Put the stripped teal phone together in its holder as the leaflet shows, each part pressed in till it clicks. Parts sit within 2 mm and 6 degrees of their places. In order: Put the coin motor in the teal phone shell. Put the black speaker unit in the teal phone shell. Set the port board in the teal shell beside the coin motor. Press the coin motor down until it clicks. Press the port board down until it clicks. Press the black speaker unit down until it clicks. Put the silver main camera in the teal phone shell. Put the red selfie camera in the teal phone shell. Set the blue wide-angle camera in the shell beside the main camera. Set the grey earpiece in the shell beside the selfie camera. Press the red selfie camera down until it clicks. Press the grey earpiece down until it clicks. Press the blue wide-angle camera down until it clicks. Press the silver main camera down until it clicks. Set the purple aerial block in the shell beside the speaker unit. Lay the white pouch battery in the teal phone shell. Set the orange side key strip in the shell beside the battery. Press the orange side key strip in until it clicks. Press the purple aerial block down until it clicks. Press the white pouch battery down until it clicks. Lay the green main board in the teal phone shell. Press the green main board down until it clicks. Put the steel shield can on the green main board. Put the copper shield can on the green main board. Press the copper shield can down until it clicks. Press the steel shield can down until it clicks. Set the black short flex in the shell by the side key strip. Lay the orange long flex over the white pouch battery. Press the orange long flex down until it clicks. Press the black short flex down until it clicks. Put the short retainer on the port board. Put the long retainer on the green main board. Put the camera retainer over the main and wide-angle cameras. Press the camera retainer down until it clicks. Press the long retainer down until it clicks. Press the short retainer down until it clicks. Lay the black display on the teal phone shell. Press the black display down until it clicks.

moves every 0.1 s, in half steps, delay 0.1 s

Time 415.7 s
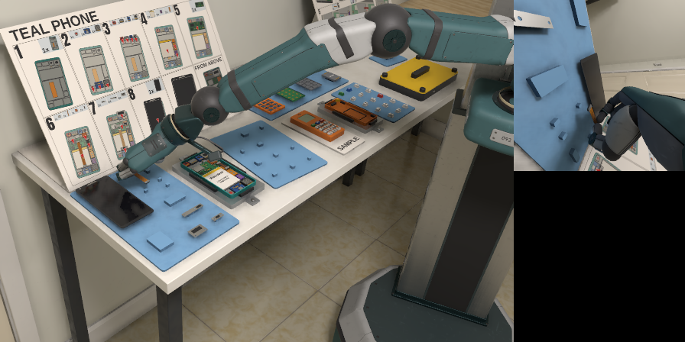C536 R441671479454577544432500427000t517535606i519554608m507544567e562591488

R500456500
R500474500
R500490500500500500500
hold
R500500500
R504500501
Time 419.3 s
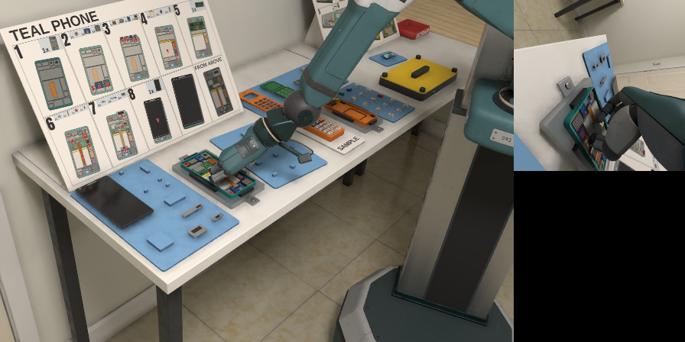C536 R488675483459581541428500430000t517535606i519554607m507544566e574556489

Rt500496500
hold
Rt500499500
Rt500502500
R500492500t500502500
R500484500
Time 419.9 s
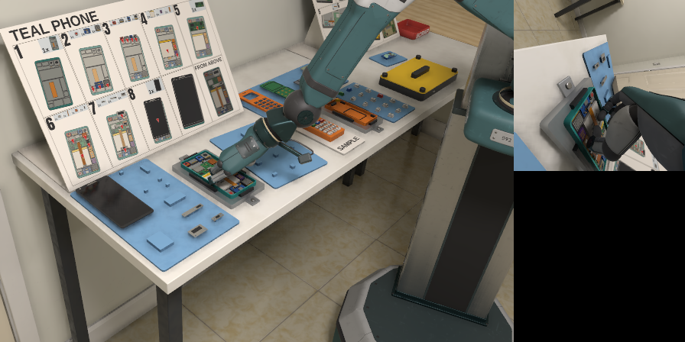C536 R488675483459581541428500430004t517532606i519558607m507544566e574556489

R507472498i499502501m500500502
R515464497m500500505
R522458495500498497500i499502500m500500506
R525456495m500500505
R518470497
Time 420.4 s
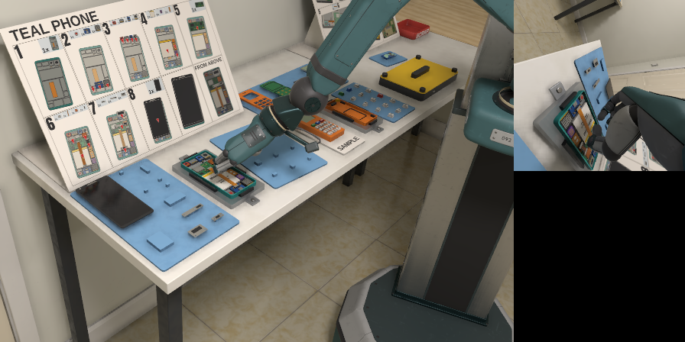C536 R491667482460582541429500430004t517533606i518561608m507544571e579550490

Rm500500502
R499500502500500500500
hold
R500500500t501500500i500500501
Rt512506502i499506505m499500505
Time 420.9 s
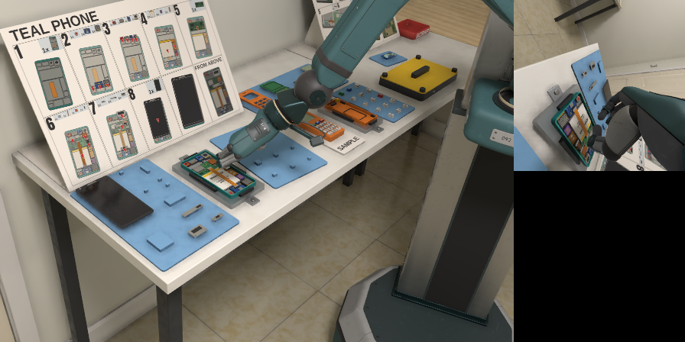C536 R493664482460582541429500430004t517533606i518561608m507544574e582546490

Rt534521500i498536511m498511532
Rt545538489i500564501m496554551
Rt536550475i506566489m497597530
Rt509552467i508542483m500598495
Rt493538473i508516489
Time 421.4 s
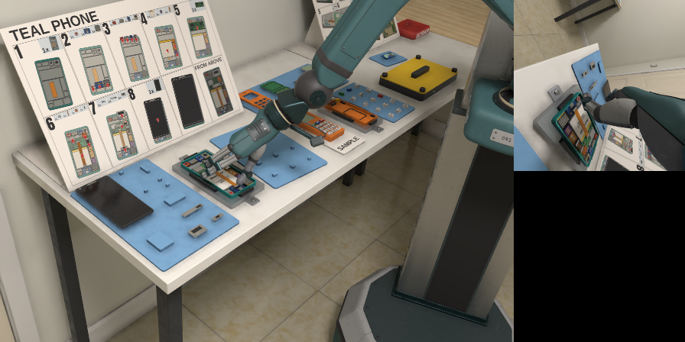C536 R493665482460582541429500430032t568575594i520629610m502614625e582546490

Rt491520484i505507493m502514490
Rt496505498i504502499m500492506
Rt497492510i503494506m500448522
Rt490484518i503479516m501405497
Rt478480517i502474517m501407456
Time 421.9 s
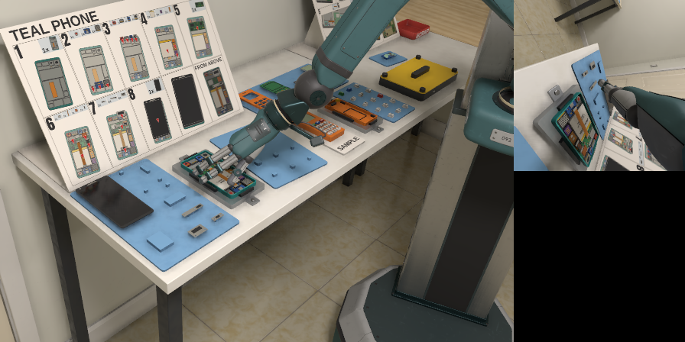C536 R493665482460582541429500430014t559598581i528635606m504618624e582546490

Rt474484511m500443442
Rt480494504
Ri500495502
Rt496494497m500500493
R502500501497502500500t499491499m500501495
